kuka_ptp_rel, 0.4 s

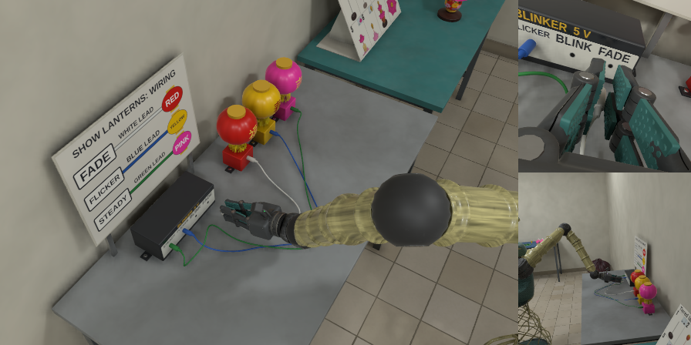R joints 120 -16 -27 114 21 49 -153, 821 -449 64, 80 -51 -32, -54 -84 0, 12. Torso joints 568. Base. Camera 764 368 1142, -2 -66 -75, -100 1 1

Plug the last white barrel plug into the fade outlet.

PTP_REL {A1 -1.43, A2 2.22, A3 -1.09, A4 -3.97, A5 -0.35, A6 -1.46, A7 -0.70}
GRIP(6.4)
